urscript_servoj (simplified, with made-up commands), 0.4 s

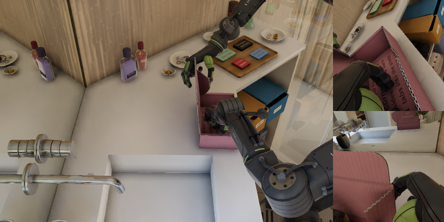R joints 103 47 -132 101 -8 1 159, 519 -104 975, -10 70 -71, 99 16 1, 46, tips 14 16 125, 24 77 125, 6 77 125, -10 40 66, -22 39 59. L joints 62 32 -84 100 69 -47 -13, 433 3 868, 7 0 -100, -21 98 -1, 37, tips 15 -22 124, 24 -74 125, 6 -74 125, -10 -40 65, -21 -39 58. Torso joints 469. Base. Camera 456 831 1715, 13 -72 -68, -98 -18 0
right: servoj([1.7897, 0.8141, -2.3067, 1.7615, -0.1409, 0.0243, 2.7671])
right: rq_move(132)
right: set_thumb([0.014, 0.016, 0.125])
right: set_index([0.024, 0.077, 0.125])
right: set_middle([0.006, 0.077, 0.125])
right: set_ring([-0.010, 0.040, 0.066])
right: set_little([-0.022, 0.039, 0.059])
left: servoj([1.0771, 0.5635, -1.4716, 1.7515, 1.2016, -0.8221, -0.2306])
left: rq_move(157)
left: set_thumb([0.015, -0.022, 0.124])
left: set_index([0.024, -0.074, 0.125])
left: set_middle([0.006, -0.074, 0.125])
left: set_ring([-0.010, -0.040, 0.065])
left: set_little([-0.021, -0.039, 0.058])
set_torso([0.469])
set_base([0.000, 0.000, 0.0000])

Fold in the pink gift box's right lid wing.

right: servoj([1.7697, 0.7421, -2.2843, 1.6837, -0.1071, 0.0390, 2.7734])
right: rq_move(131)
right: set_thumb([0.018, 0.015, 0.125])
right: set_little([-0.021, 0.039, 0.059])
left: servoj([1.0584, 0.5614, -1.4860, 1.7309, 1.1882, -0.8120, -0.2417])
left: rq_move(152)
left: set_thumb([0.015, -0.020, 0.124])
left: set_index([0.024, -0.074, 0.126])
set_base([0.000, 0.000, -0.0002])
